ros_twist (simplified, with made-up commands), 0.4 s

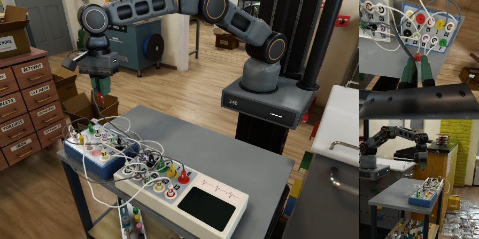R 623 -268 1075, 9 4 -99, 39 -92 0, 11. Base. Camera 1004 283 1372, -69 -50 -53, -59 81 1

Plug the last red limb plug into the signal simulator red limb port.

twist: {linear: {x: 0.093, y: 0.013, z: -0.164}, angular: {x: 0.25, y: -0.59, z: -0.15}}
gripper: {position: 0.007}
cmd_vel: {linear: {x: 0.000, y: 0.000}, angular: {z: 0.000}}
